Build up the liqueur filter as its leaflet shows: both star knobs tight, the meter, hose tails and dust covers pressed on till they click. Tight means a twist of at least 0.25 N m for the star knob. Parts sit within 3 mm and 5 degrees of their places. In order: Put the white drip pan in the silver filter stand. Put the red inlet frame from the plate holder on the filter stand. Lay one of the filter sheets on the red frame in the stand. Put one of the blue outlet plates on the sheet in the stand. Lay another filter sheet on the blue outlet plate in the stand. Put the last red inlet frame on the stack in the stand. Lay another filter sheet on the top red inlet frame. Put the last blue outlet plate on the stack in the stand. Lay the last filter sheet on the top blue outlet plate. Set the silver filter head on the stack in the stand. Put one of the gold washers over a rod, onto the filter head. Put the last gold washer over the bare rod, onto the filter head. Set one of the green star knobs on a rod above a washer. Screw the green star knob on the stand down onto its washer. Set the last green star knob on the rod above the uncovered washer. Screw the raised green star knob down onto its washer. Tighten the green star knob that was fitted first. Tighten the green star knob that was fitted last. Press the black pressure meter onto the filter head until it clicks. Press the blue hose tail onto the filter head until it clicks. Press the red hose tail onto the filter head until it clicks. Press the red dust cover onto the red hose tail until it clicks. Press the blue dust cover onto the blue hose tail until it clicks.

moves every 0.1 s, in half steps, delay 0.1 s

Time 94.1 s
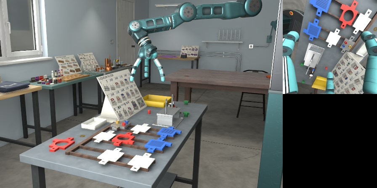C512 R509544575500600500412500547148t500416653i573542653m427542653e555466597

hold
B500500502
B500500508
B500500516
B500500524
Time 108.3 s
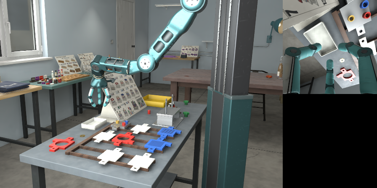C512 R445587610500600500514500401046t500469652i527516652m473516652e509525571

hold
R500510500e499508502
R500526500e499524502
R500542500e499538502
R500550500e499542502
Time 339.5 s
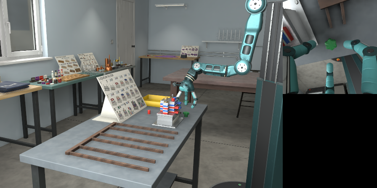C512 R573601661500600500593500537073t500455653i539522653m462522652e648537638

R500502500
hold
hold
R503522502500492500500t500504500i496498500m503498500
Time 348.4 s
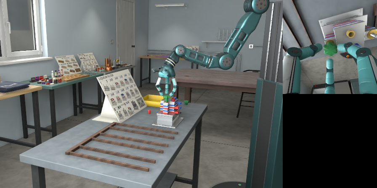C512 R537572620500600500592500540041t500471652i525514653m475514652e618528631

hold
hold
R496500491t500505500i495497500m504498500
R492500481
R487500471t500505500i495497500m504498500
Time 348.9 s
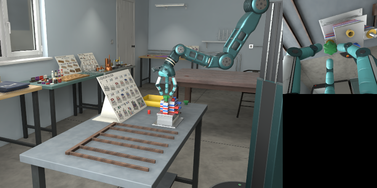C512 R537572619500600500592500540037t500473652i523513653m477513652e617528631

R485500467t500505500i495497499m504498500
R485500467t500505500i495497499m504498500
R489502472t500505500i495497500m504498500
R493506484t500505500i496498500m504498500
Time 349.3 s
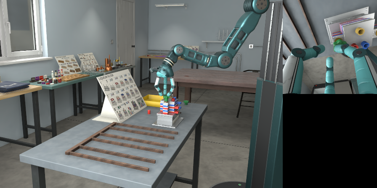C512 R534572613501600500592499539027t500479652i518510652m481511652e614526629

R498512496t500505500i496498500m504498500
R500516500t500505500i496497500m504498500
R502516501t500505500i496498500m504498500
R501512503t500505500i496498500m504498500
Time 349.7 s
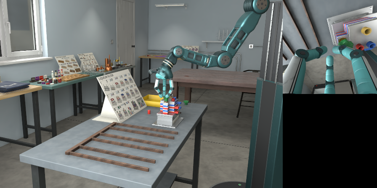C512 R533574611500600500592500539016t500485652i513508652m485509652e614526628

R503508507t500505500i496498500m504498500
R505506510t500505500i497498501m504498500
R506504517t500505500i497498501m504498500
R495504532t500505500i498499501m504497500
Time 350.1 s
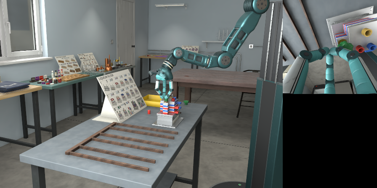C512 R533575612500600500592500540003t500491653i507504651m489506653e614526628

R483504548i499500501m505497500
R485504561m506497499
R499504564t500507497i497498499m506497497
R527504556t500515492i485491490m514492490
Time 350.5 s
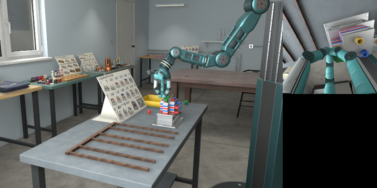C512 R530575620499600499592501539000t500492654i506504653m493504653e612525632

R557506537t500521487i476486482m521488483
R571506510t500529480i467481471m529483474
R567506486t500528481m528484476
R542504460m528484475
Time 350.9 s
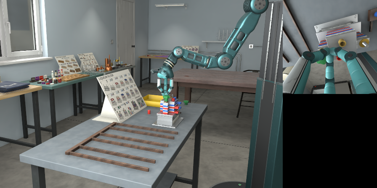C512 R538576628500600500592500539000t500494653i506503653m495503651e620529634

R520502444
R491502437
R466504440
R444504462
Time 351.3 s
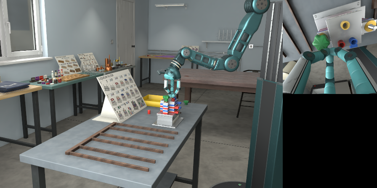C512 R544576617500600500592500539000t500494653i505503653m495503651e623530630

R434502486
R433502523
R450508552
R474508571
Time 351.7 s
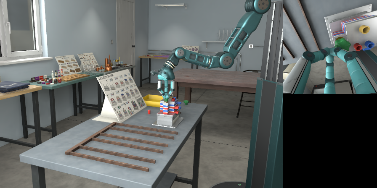C512 R533575614500600500592500540000t500494653i505503653m495503651e613525630

R499506567
R531502549
R558504528
R566506507m528484476
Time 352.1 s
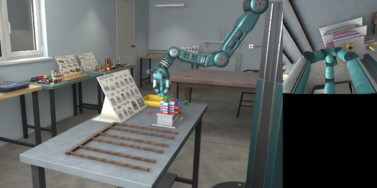C512 R533576627500600500592500539000t500494653i505503653m495503651e616528634

R562506486
R541504462
R521504442
R493504433498498499500
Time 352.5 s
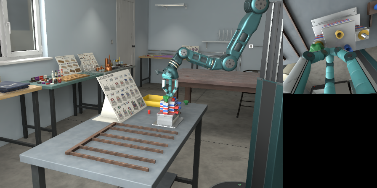C512 R544576625500600501592500539000t500495653i505503653m495503651e624531633

R466504440
R444504462
R436502487
R434502524
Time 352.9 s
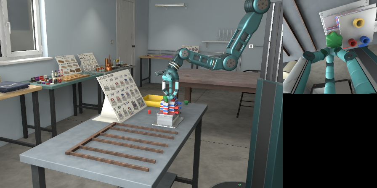C512 R541576613501600500592499540000t500494653i505503653m495503651e620529629

R451506554
R474508571i469482472
R499506567
R530504551
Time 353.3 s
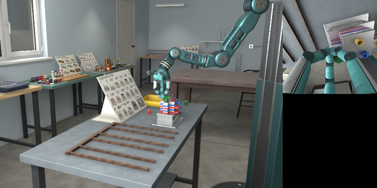C512 R529576622500600500592500540000t500494653i505503653m495503651e612525633

R555504528
R567506505
R562506486
R543504463
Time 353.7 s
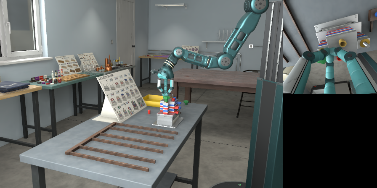C512 R538576627500600500592500540000t500494653i505503653m495503651e620529634

R521502442
R493502433
R464504439
R445504460
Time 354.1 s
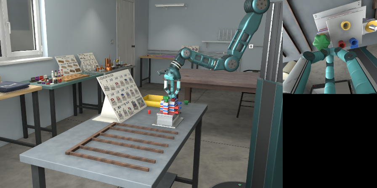C512 R545576619500600500592500540000t500494653i505503653m495503651e624531631

R434502489
R436502525
R454506554
R477508570
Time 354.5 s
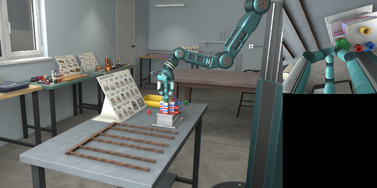C512 R532576614500600500592500540000t500494653i505503653m495503651e613525630

R499506567
R530504551
R555504528
R566506507
